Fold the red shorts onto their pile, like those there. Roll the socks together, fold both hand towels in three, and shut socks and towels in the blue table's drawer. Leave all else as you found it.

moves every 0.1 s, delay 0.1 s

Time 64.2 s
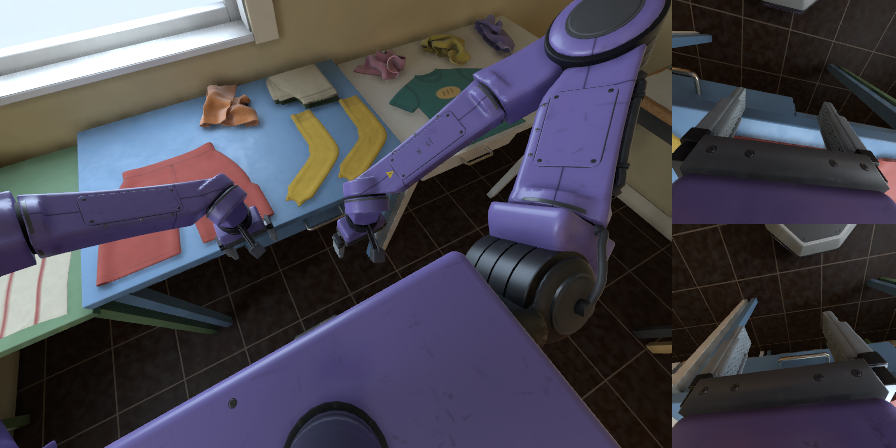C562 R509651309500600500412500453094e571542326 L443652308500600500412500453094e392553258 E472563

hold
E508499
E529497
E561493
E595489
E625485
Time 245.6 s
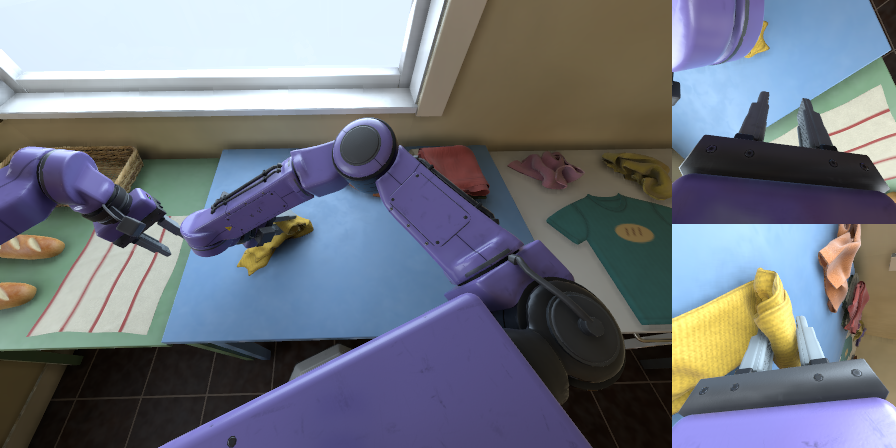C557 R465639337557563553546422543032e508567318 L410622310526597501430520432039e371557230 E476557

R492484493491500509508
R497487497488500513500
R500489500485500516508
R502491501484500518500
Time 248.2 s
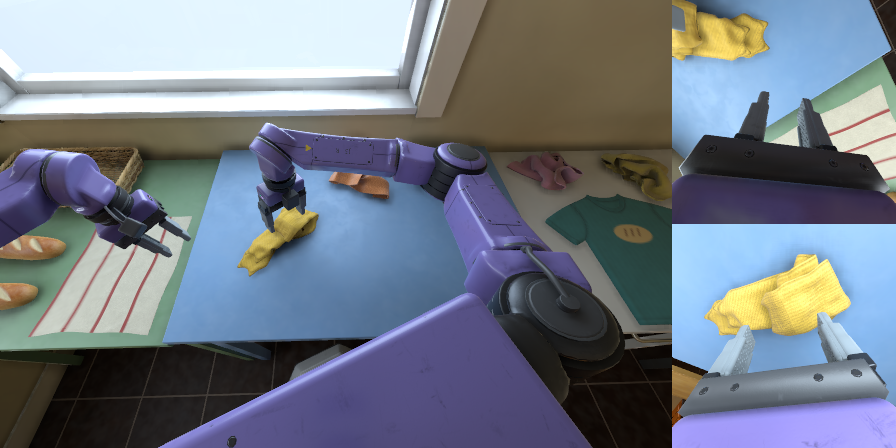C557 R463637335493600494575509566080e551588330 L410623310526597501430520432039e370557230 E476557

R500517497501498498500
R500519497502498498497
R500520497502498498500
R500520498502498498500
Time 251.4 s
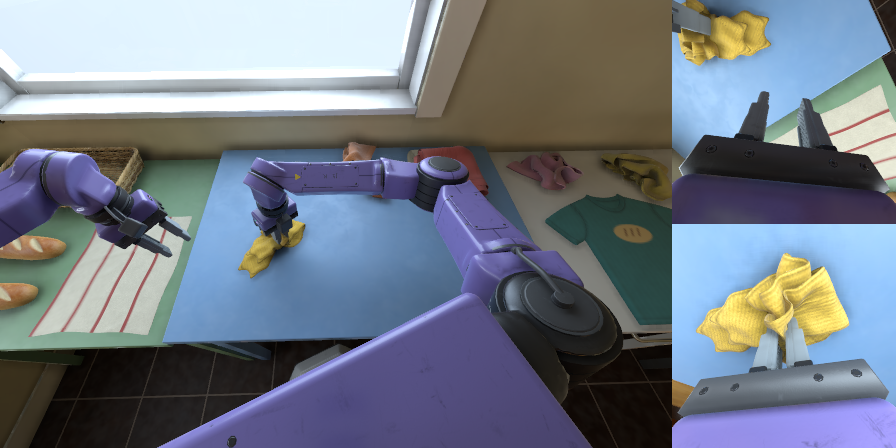C557 R458650329494600495573508568011e545594329 L409623310526597501430520432039e370557230 E476557

hold
hold
R501500500
R502497502
R504491504
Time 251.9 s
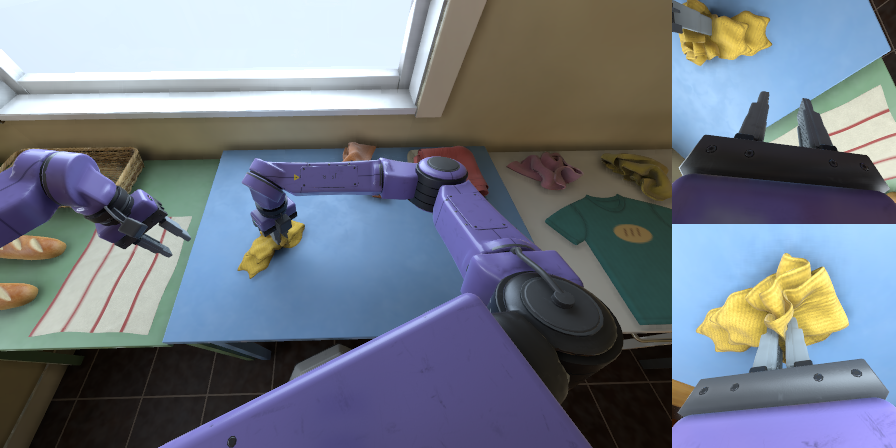C557 R458650329494600495573507568011e545594329 L410623310526597501430520432039e370557230 E476557

R506487506500500499500
R509483509501500498500
R511482511
R512483512502500498500
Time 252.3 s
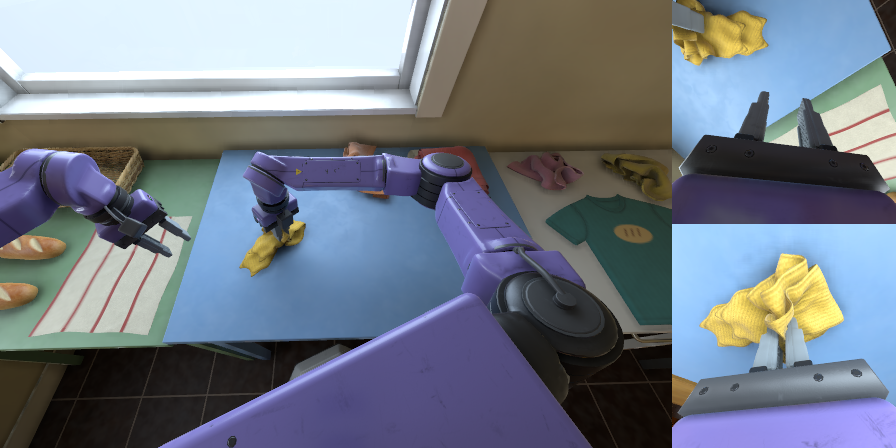C557 R460646331495600496572507569011e547591329 L410623310526597501430520432039e370557230 E476557

R513485513e509492503
R514487514502499498500e511494502
R516489516501498498500e511493502
R516490517502497498500
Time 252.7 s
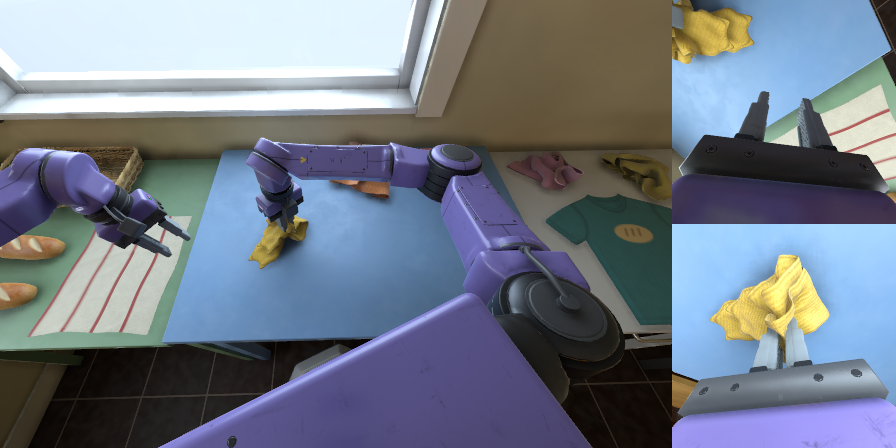C557 R464640335497600497572504569011e550587330 L410622310526597501430520432039e371557230 E476557

R517492518502497498500
R518494519502497498500
R518494519501497498500
R518496520501497498500
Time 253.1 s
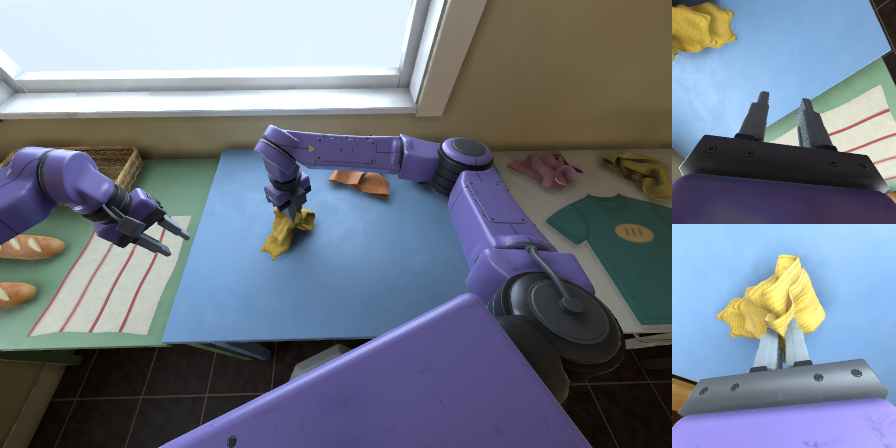C557 R469638341499600499570501571011e554584331 L410622310526597501430520432039e371557230 E476557

R518497519501497499500
R517499518
R517501517
R516504517
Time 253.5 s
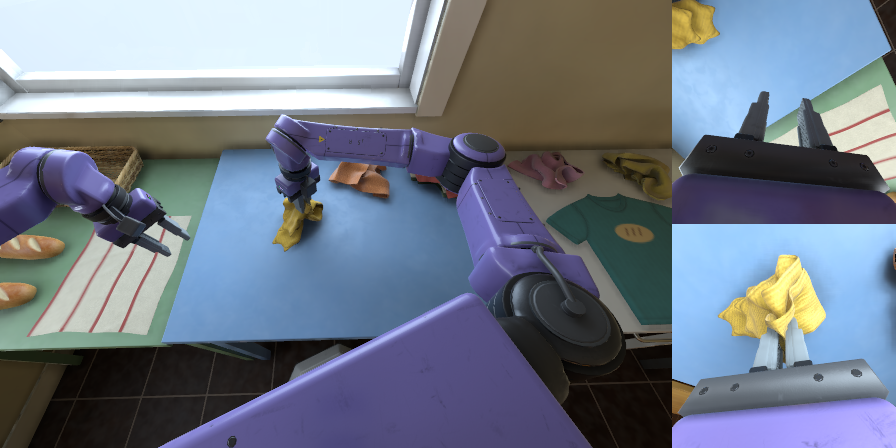C557 R474637346500600500568500573011e557583331 L410622310526597501430520432039e371557230 E476557

R516507517
R516510517
R516512516
R515513515
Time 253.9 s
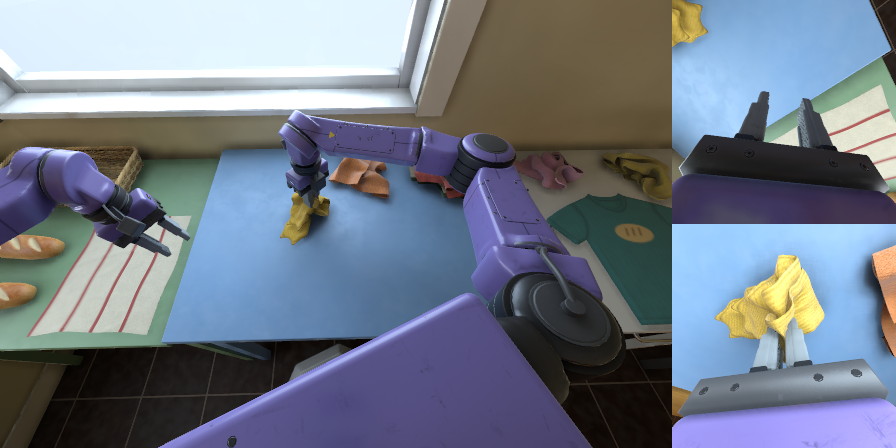C557 R479639352500600500568500573011e561583330 L410622310526597501430520432039e371557230 E476557

R513513513
R510512511
R508510508
R505506506
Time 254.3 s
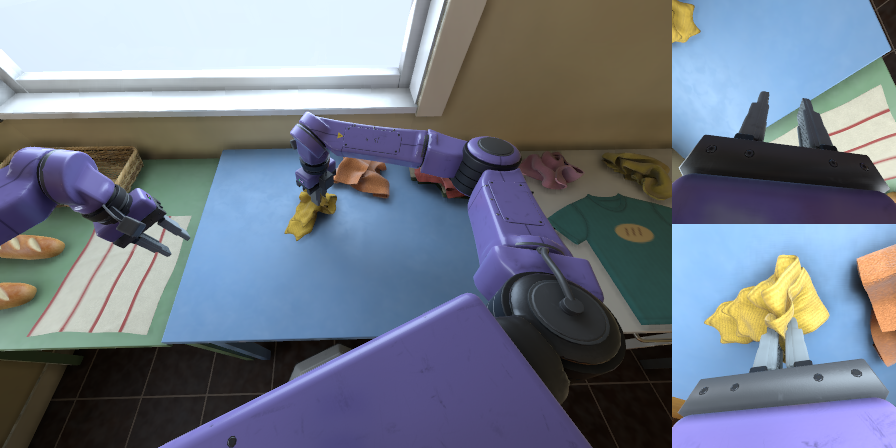C557 R484643356500600500568500573011e563584330 L410622310526597501430520432039e370557230 E476557

hold
hold
hold
R498496498501499499500
R496491496501498499500
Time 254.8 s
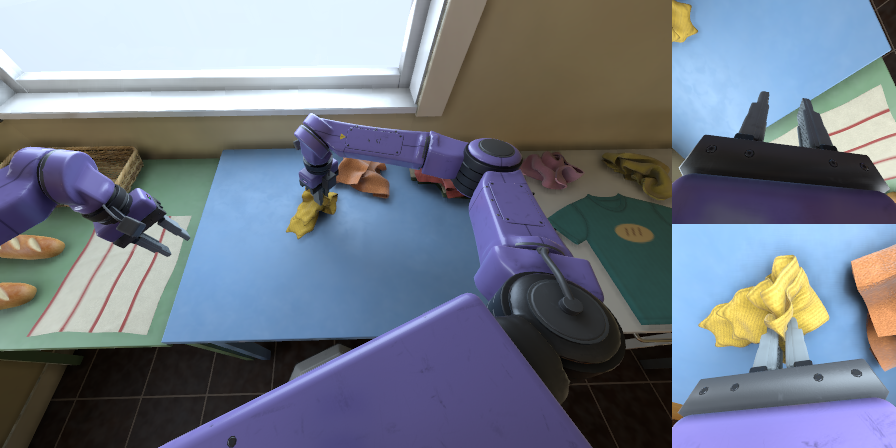C557 R485644358500600500568500573011e564585329 L410622310526597501430520432039e370557230 E476557

R492484492500497500500
R489479489500496500500
R486475485500495500500
R484475483500494500500e489491503
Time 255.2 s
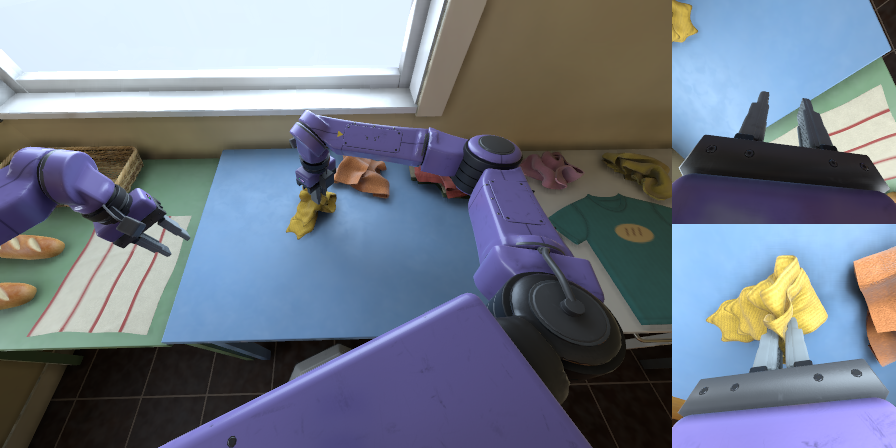C557 R483639355500600500566499575011e562582330 L410622310526597501430520432039e370557230 E476557

R483479480500494500500e490495502
R483484478500494500500
R483491475500495500500
R482495472500495500500
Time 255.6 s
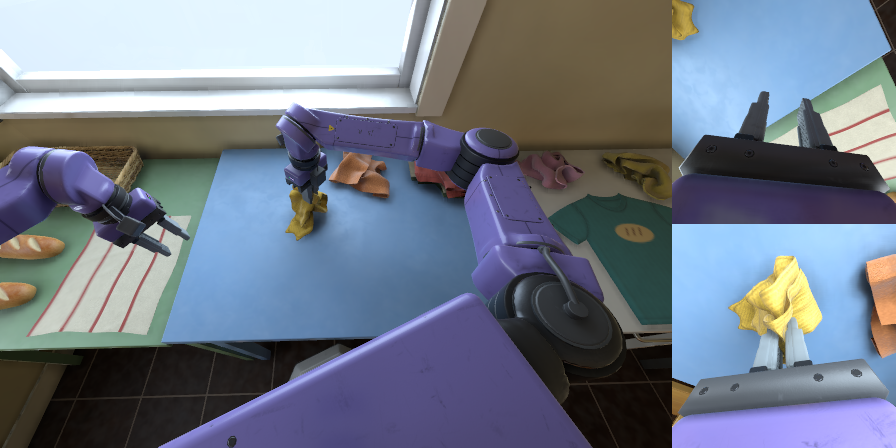C557 R477633349500600501561499579011e559580331 L410622310526597501430520432039e371557230 E476557

R481498467499496500500
R480500463499496500500
R480501461500496500500
R481501462500496500500
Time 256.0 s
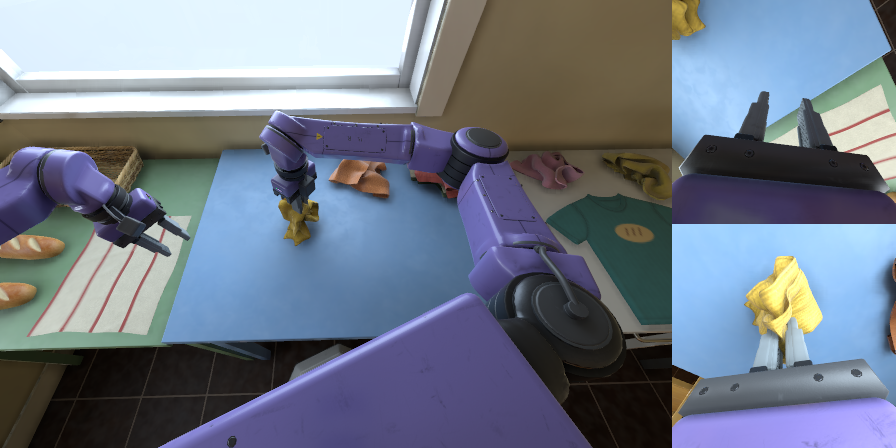C557 R471632339500600500557500582011e554581331 L410622310526597501430520432039e370557230 E476557

R483501466500496500500
R486501471500496500500
R491503480
R496505490500497500500
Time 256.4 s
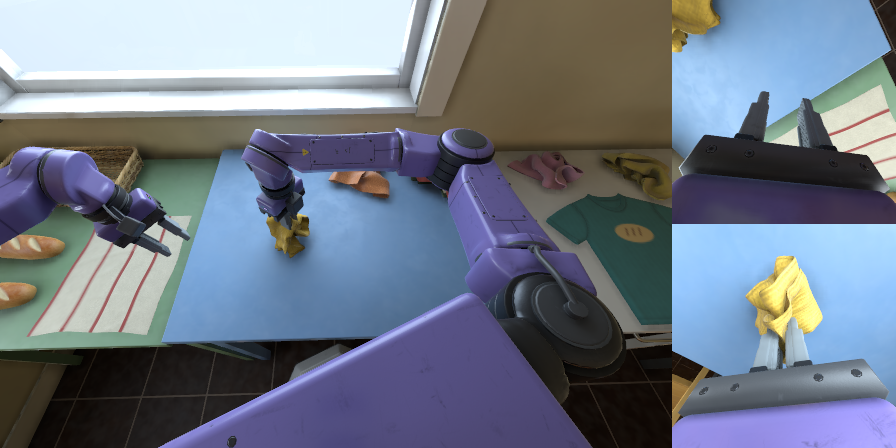C557 R466633328500600501554499584011e549581331 L410622310526597501430520432039e371557230 E476557

R503513501
R507521509
R511529515
R513532518
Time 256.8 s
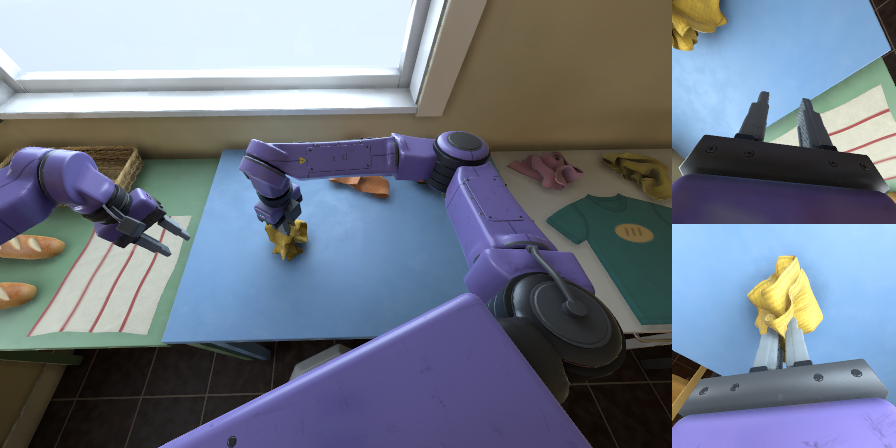C557 R466637328500600501553499585011e551584331 L410622310526597501430520432039e371557230 E476557

R513530519
R512525518
R510518515
R508513512500500500510
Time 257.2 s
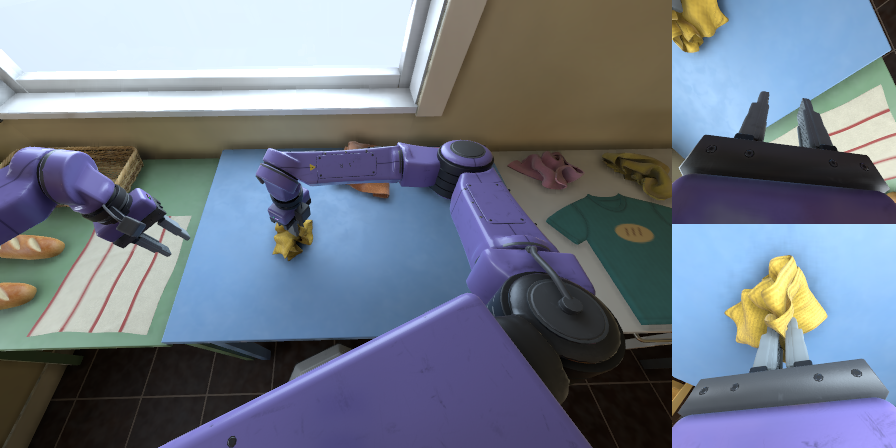C557 R470646334500600500553499585011e554587330 L410622310526597501430520432039e370557230 E476557

R505508508
R503505505500500500503
R502502503
R501501502500500500513
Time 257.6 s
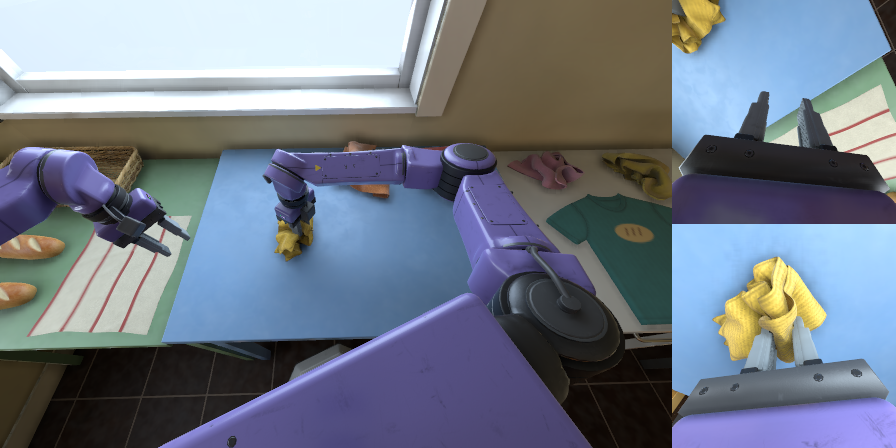C557 R472648337500600500552500585024e555588330 L410622310526597501430520432039e370557230 E476557

hold
R501500501500500500512
R501500501
R501500501500500500512
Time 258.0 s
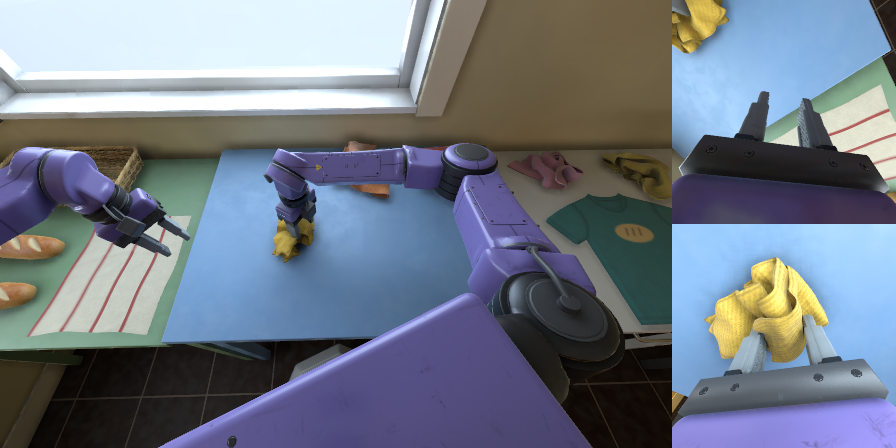C557 R472649337500600500552500585049e556588330 L410622310526597501430520432039e370557230 E476557

R501500501
R501499501
R501495501
R500490501500500500505e502499500
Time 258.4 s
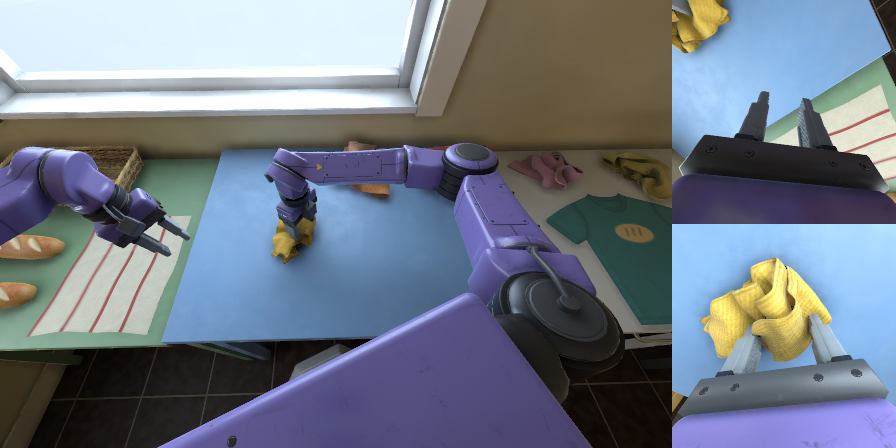C557 R473649337500600500552500585061e556588330 L410622310526597501430520432039e370557230 E476557

R500482500
R500476500500500500505
R500471500
R501469501500500500508
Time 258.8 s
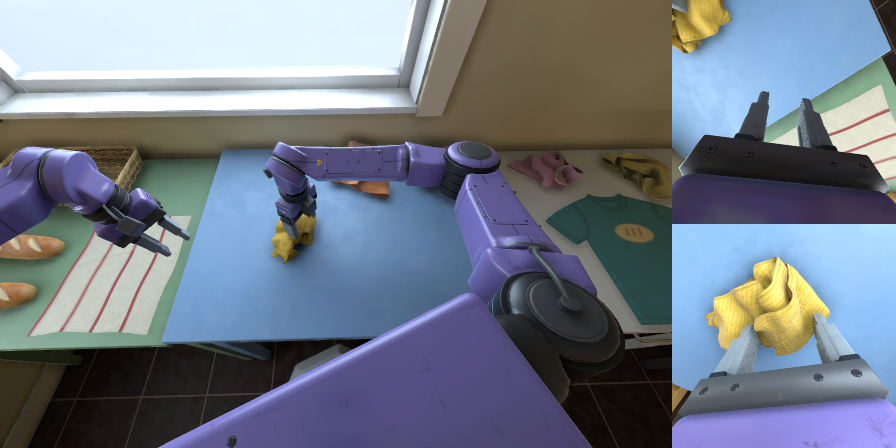C557 R473643337500600500553500585071e556585330 L410622310526597501430520432039e370557230 E476557

R504468503
R508469506500500500507
R513471509
R515474511500500500503
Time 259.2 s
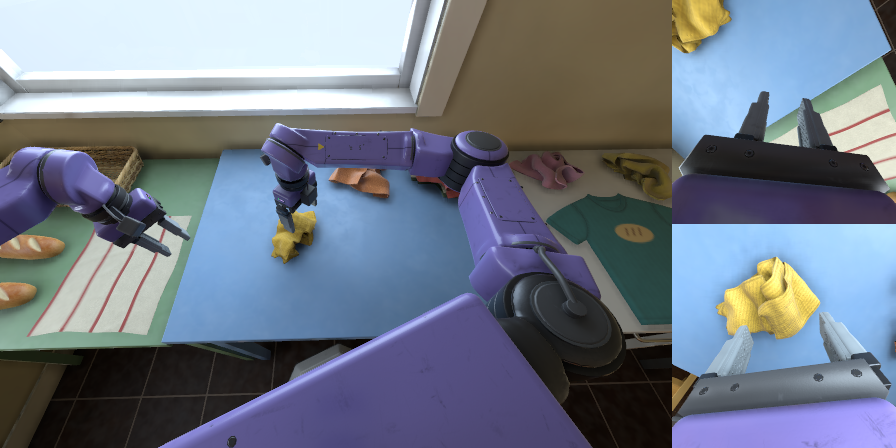C557 R474633339500600500552500585086e558580331 L410622310526596501430520432039e371557230 E476557

R515480511
R513485509
R508491506
hold
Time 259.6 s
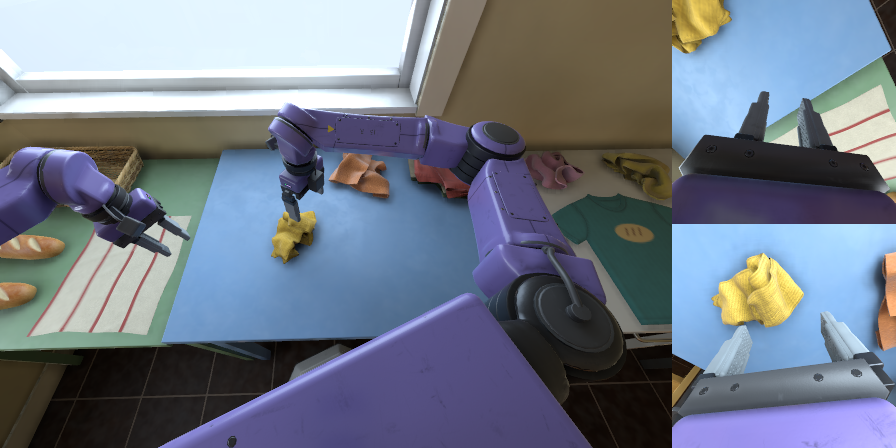C557 R478627342500600500552500585089e562577331 L410622310526597501430520432039e370557230 E476557

hold
hold
hold
R497500496500500499497
R494501492501500499493
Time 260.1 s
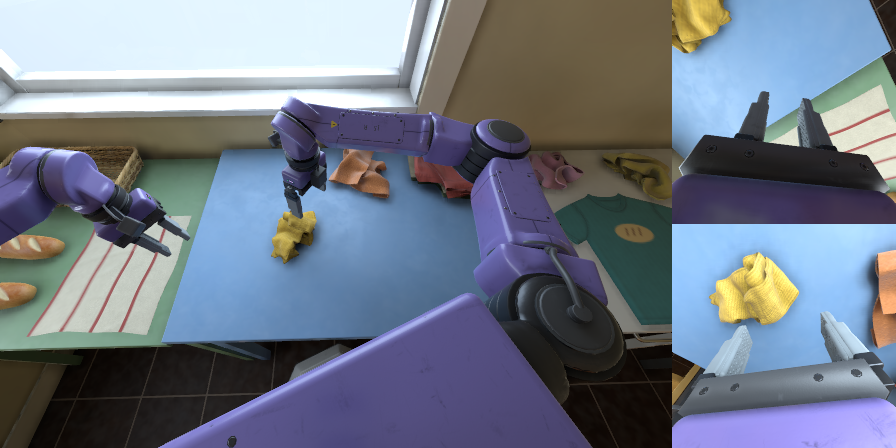C557 R479626342500600500552500585089e562576331 L410622310526597501430520432039e371557230 E476557

R489501487
R486503483502500499494
R483504479502500499500
R481506477502500499494
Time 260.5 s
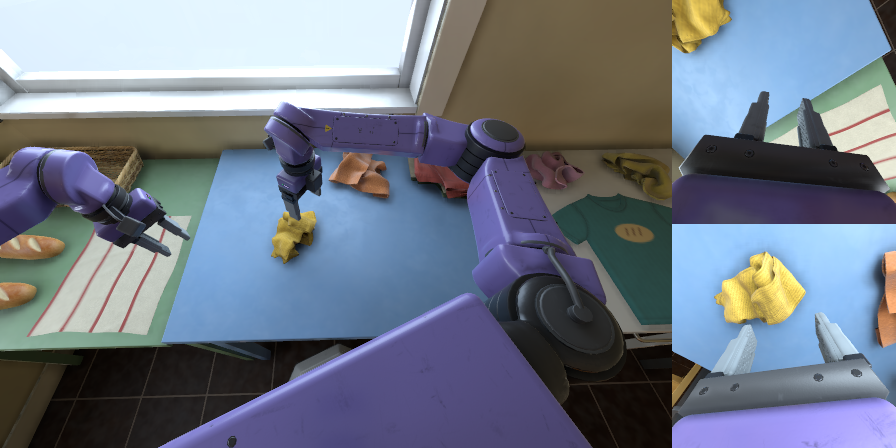C557 R476626338501600502552498585076e558576331 L410622310526597501430520432039e370557230 E476557

R481508477502500499500
R481510478503500498493e479507501
R483511478
R484512479503500498494
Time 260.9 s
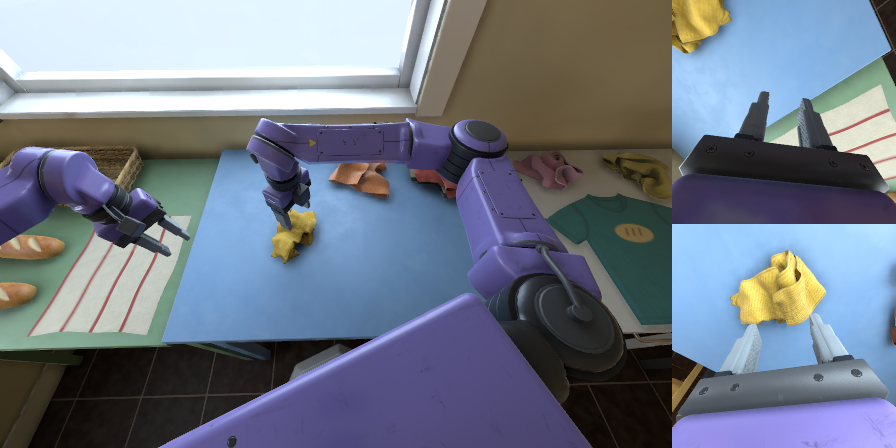C557 R470629331503600504552495585063e551578331 L410622310526597501430520432039e371557230 E476557

R485513481
R486514482502500499500
R488516483502500499500
R489518483503500498500
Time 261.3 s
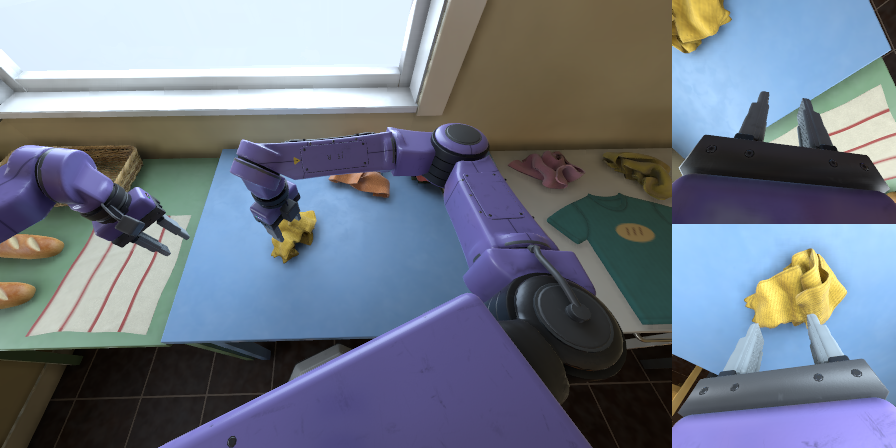C557 R465633325505600507552492585057e545580331 L410621310526597501430520432039e371556230 E476557

R490522484503500498500
R491525485504500498500
R493527489
R495528493503500499500
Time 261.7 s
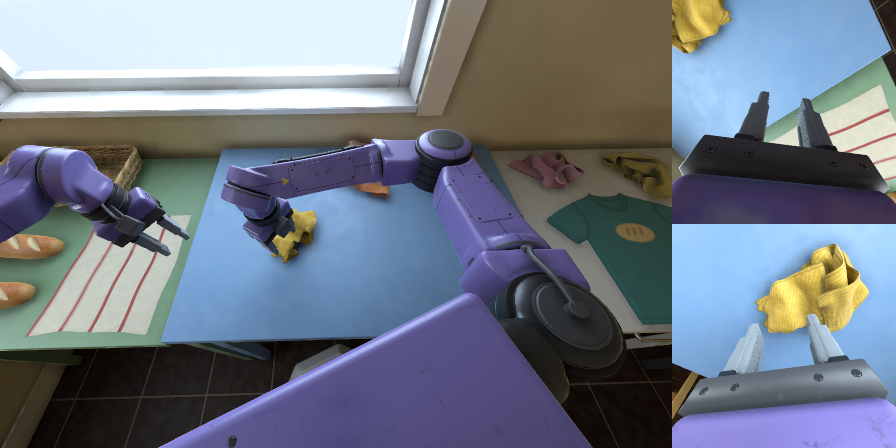C557 R462640320507599510552487584057e540583330 L410621310526597501430520432039e371556230 E476557

R498527497
R499525499
R500521499
R500517499
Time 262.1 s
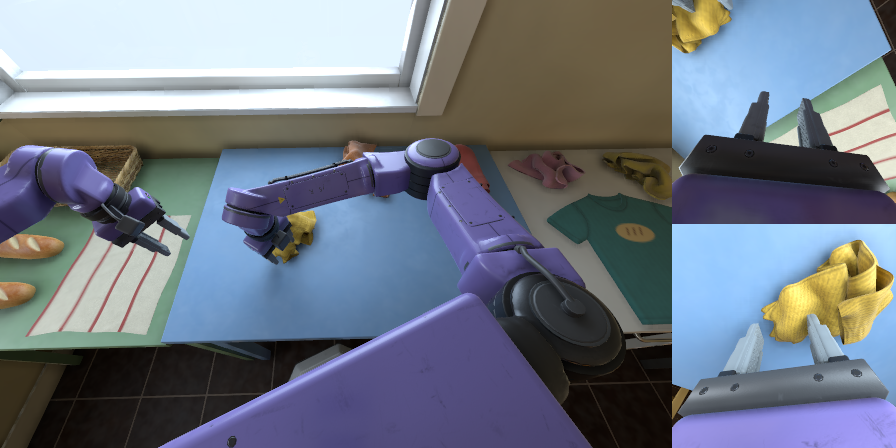C557 R461648319508599512552485584057e538587329 L410621310526597501430520432039e371556230 E476557

hold
R501506500500500500497
R501505500500500500496
R501505500499500499490
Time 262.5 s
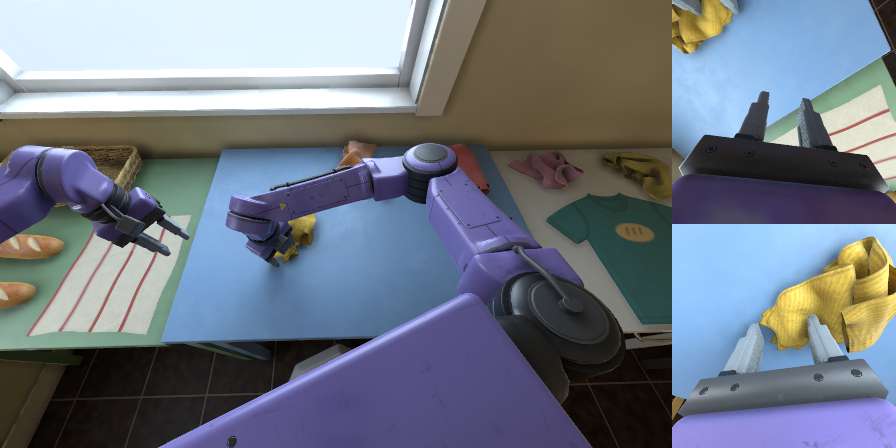C557 R460651319507599513552486584053e538588330 L409621310526597501430520432039e370556230 E476557

R501504501499500499503
R501504501
hold
hold
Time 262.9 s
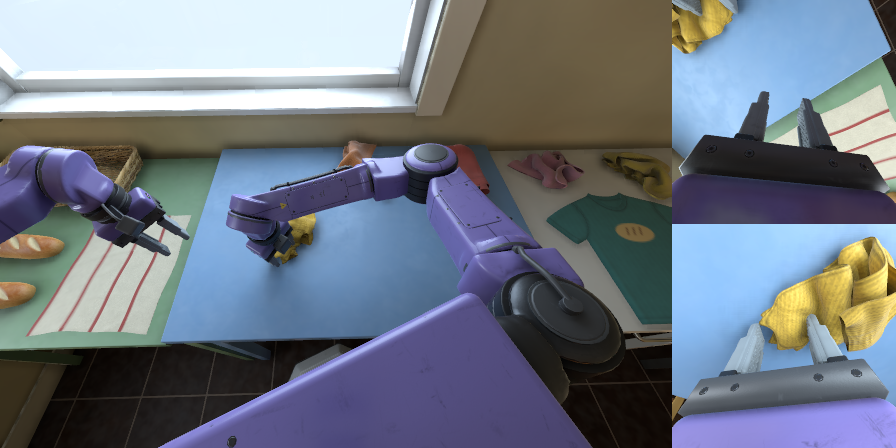C557 R461650319507599512552486584056e538588329 L409621310526597501430520432039e370556230 E476557

hold
R502504501501500499492
R502504502501500499490
R503504504501500498490
R503503505501500498490
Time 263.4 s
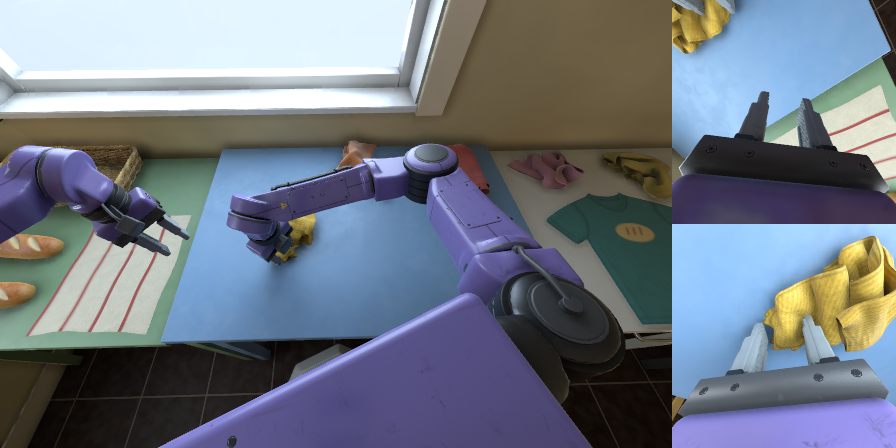C557 R461651319507599513552486584044e539588330 L410621310526597501430520432039e370556230 E476557

R503503505
R503503504501500499493
R503503504501500499500
R503502504501500499494
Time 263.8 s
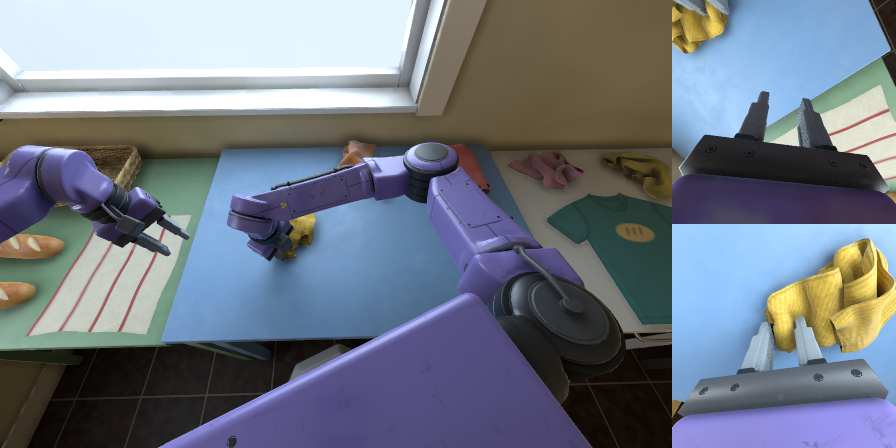C557 R461651320508599513552484584029e539587330 L410621310526597501430520432039e370556230 E476557

R503502505
R503502504500500499493
R503502505500500499500
R503502504501500499493
